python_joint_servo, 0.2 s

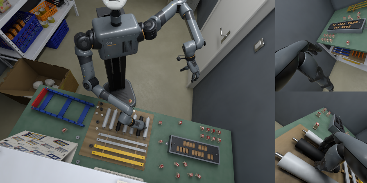R joints 30 13 -38 75 46 -49 -26, 603 30 33, 6 11 -99, 51 85 13, 35, tips 17 21 123, 26 72 125, 6 73 124, -13 40 66. L joints 90 138 -98 128 -101 51 -140, 399 442 324, 0 0 -100, -90 -43 0, 96, tips 17 13 122, 29 -106 123, 6 -107 125, -18 -107 121. Torso joints 799. Base. Camera 788 -160 1178, -38 21 -90, 31 95 9
right.servo_j([0.526, 0.218, -0.660, 1.301, 0.808, -0.859, -0.458])
right.gripper.move(0.035)
right.move_thumb(0.017, 0.021, 0.123)
right.move_index(0.026, 0.072, 0.125)
right.move_middle(0.006, 0.073, 0.124)
right.move_ring(-0.013, 0.040, 0.066)
left.servo_j([1.562, 2.414, -1.707, 2.237, -1.761, 0.887, -2.435])
left.gripper.move(0.096)
left.move_thumb(0.017, 0.013, 0.122)
left.move_index(0.029, -0.106, 0.123)
left.move_middle(0.006, -0.107, 0.125)
left.move_ring(-0.018, -0.107, 0.121)
torso.move(0.799)
base.move(0.000, 0.000, 0.000)

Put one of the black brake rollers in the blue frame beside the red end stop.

right.servo_j([0.525, 0.218, -0.660, 1.302, 0.807, -0.859, -0.457])
right.gripper.move(0.029)
right.move_thumb(0.017, 0.024, 0.123)
right.move_index(0.025, 0.067, 0.125)
right.move_middle(0.006, 0.069, 0.124)
right.move_ring(-0.013, 0.040, 0.067)
